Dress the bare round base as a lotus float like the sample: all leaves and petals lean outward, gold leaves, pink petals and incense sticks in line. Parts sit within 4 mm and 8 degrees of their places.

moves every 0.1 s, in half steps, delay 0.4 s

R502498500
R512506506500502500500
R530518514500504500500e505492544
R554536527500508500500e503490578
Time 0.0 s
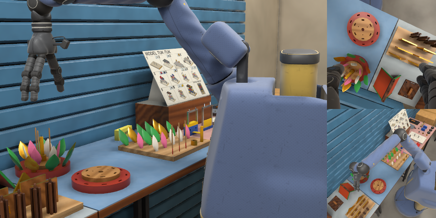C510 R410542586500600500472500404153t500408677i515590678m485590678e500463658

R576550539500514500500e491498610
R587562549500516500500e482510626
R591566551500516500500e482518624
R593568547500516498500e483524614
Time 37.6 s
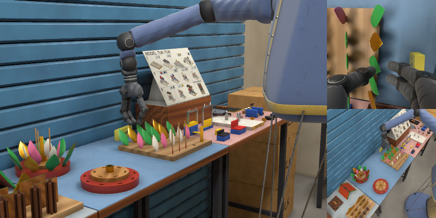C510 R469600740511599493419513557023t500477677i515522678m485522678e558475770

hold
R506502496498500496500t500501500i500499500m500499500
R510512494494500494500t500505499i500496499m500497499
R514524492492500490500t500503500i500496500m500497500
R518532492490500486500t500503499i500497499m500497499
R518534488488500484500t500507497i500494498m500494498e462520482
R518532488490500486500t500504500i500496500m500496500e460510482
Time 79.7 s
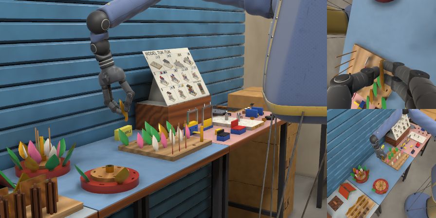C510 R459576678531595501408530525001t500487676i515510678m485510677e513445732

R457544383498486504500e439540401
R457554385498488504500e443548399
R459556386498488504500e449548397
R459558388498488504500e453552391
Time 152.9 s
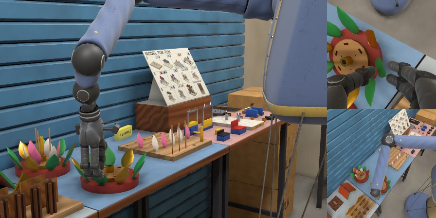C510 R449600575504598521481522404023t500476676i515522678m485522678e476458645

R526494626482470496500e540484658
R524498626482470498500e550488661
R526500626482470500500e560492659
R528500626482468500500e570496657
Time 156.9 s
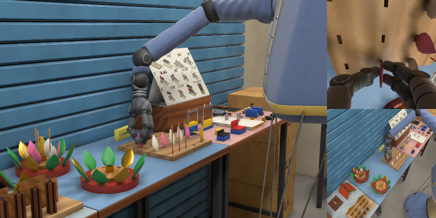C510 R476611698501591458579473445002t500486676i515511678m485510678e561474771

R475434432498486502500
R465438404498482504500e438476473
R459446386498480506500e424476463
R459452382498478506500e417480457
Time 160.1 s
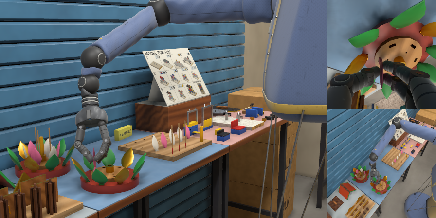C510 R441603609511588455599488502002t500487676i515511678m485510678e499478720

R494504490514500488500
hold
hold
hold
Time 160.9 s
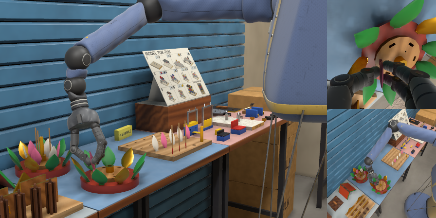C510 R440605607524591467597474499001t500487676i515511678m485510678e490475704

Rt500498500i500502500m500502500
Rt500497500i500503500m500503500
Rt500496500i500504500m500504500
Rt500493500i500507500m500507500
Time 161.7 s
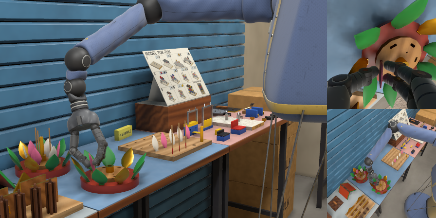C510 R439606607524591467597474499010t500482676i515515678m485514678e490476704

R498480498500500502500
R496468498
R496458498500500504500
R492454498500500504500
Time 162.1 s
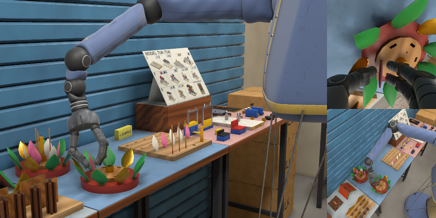C510 R439606607524591467597474499018t500479676i515520678m485519678e490476704

R496452502500500504500t500498500i500502500m500502500e504468510
R510452524502504502500
R529454552504510500500i500502500
R551470581504516496500
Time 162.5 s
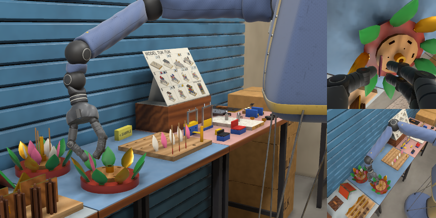C510 R438599607522592467597477499019t500479676i515520678m485520678e490473705

R567486603504520496500
R575498611506522496500e575496605
R575504611506522494500e577496597
R573508609506522494500
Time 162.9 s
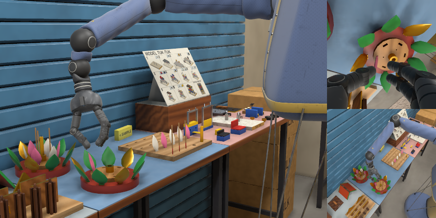C510 R443590617519593468597477492022t500477676i515522678m485522678e498465718

R573512611506522494500
R573514609506522496500
R573514609506522496500e593508577
R575514611506522496500e597504571
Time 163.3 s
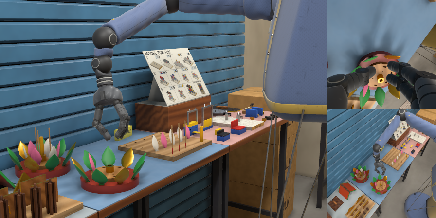C510 R457590638516593468594476477023t500477676i515522678m485522678e511464734

R573514609506522496500e601504569
R571512607506522496500
R565512597506520496500
R549520571504514496500
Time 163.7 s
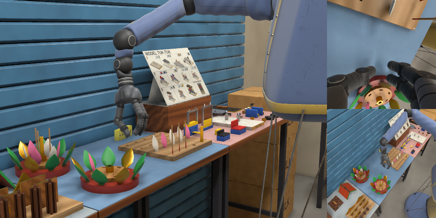C510 R473594662513594469588474460023t500477676i515522678m485522678e531466754

R528524540502508496500
R512518516
hold
hold
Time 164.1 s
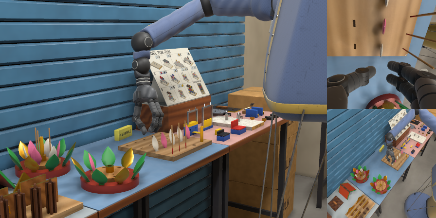C510 R487597684511595470580474446023t500477676i515522678m485522678e554468768

hold
R504508496t500504500i500495500m500496500
R506522494t500502499i500498499m500498499
R510534490t500506498i500494498m500495498e490514496
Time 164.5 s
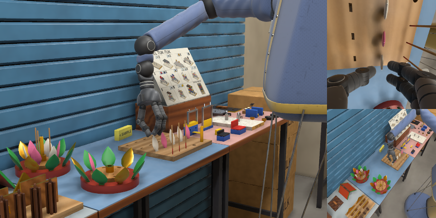C510 R489601688511595470579473445023t500477676i515522678m485522678e559470770

R512540490t500504500i500495500m500496500e490518494
R510536492t500502501i500497501e492516496
R508528494t500502501i500497501e496518498
R506512496t500503501i500495500m500496501e500510500
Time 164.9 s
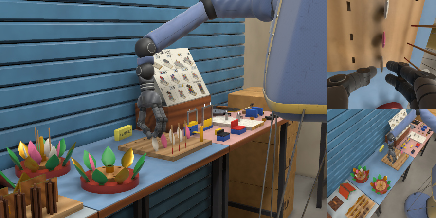C510 R490604688511595470579473445017t500479676i515519678m485519677e558471770

Rt500504500i500495500m500496500
Rt500504500i500495500m500495500
R500496498t500505500i500499500m500495500
Rt500499500m500495500
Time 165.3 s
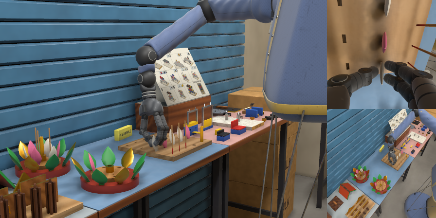C510 R492611686512595470579473445010t500483676i515515678m485516678e556474769

Rt500503499i500496499m500498499
Rt500508496i500491497m500494497
R502490498t500514494i500488495m500491495
R502480498i500488495m500490496
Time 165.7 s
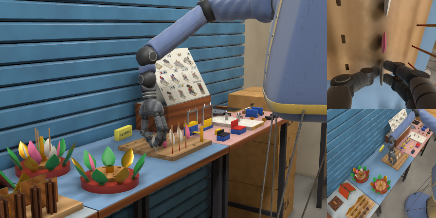C510 R492612686511595470579473445004t500486677i515512679m485512679e556474769

R500470498t500514494i500488495m500490496
R500466494t500513494
R494458482502504500500
R484454466502506502500
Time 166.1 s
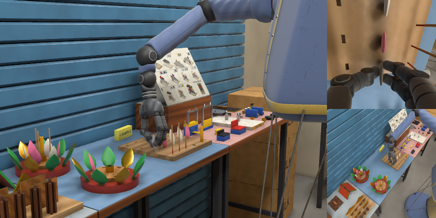C510 R492611686511595470579473445002t500487676i515511678m485511678e556474769

R465462436502510506500e466490482
R451476411502516508500e442494469
R443484397502518508500
R439484395502520508500
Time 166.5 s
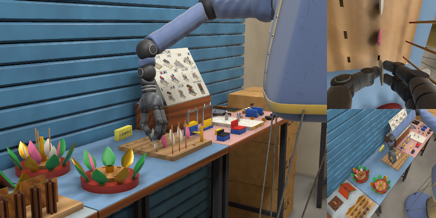C510 R491603684510595471578474443001t500487676i515511678m485511678e557472769

R441482395502520510500
R441478395500520512500e429500451
R443482397500520512500
R441486397498520512500
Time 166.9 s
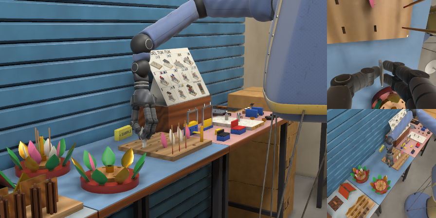C510 R479599666502596472572479434001t500487676i515511678m485511678e546470763

R441494395498518510500e427516437
R441500397498518510500e429514435
R447506407498518510500
R457512421498516510500
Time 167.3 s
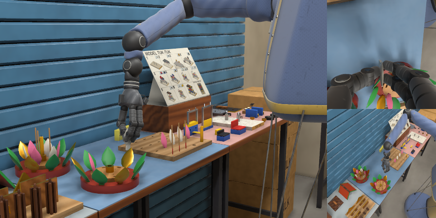C510 R466595644491596473563484424001t500487676i515511678m485511678e529470752

R471516446498510508500
R488522472
R496516492500502502500
R500504498
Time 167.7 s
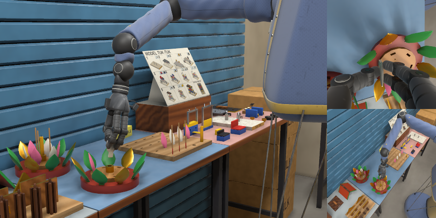C510 R452597622481595474552487416001t500487676i515511678m485511678e511474735

hold
hold
R502506498
R502514498500502500500
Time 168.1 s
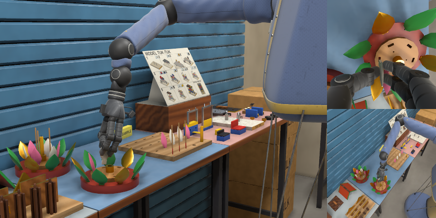C510 R450600619479594474551488415001t500487676i515511678m485511678e508477732

R502514498
R504508498
R506504496e500500502
R508500496500500498500
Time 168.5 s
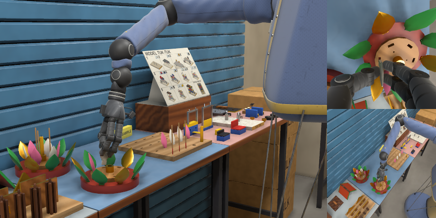C510 R450601618479594474551488415001t500487676i515511678m485511678e508478732

R500500498498500490500
R490502500496500480500
R484506502494500474500
R486506502494500474500
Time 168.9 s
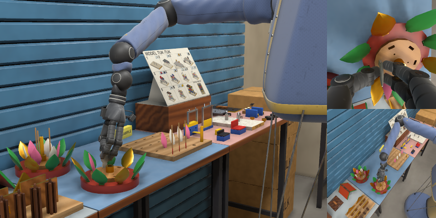C510 R450603618479594474550488414001t500487676i515511678m485511678e508479732

R492504502496500484500
hold
hold
hold
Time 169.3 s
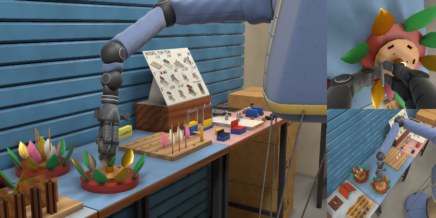C510 R448605619495595470547476415001t500487676i515511678m485511678e506480729

R500500498
R500502498t500509496i500491496m500492496
R502504498t500503499i500497499m500497499
R502504498t500499500i500501500m500501500
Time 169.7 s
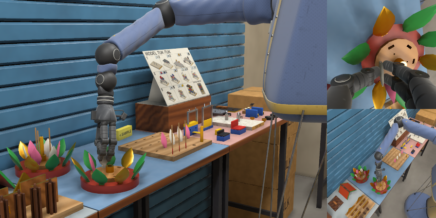C510 R448605619497595469546474415001t500487676i515511678m485511678e505480728

Rt500498500i500502500m500502500
Rt500497500i500503500m500503500
Rt500496500i500504500m500504500
Rt500493500i500508500m500507500
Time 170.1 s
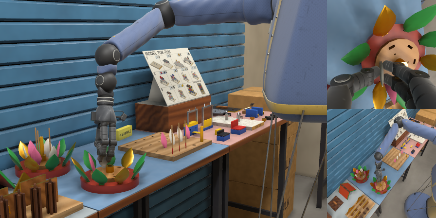C510 R448606619497595469546474415003t500486676i515511678m485511678e505481728

Rt500495500
Ri500504500
R502496498
R500488500
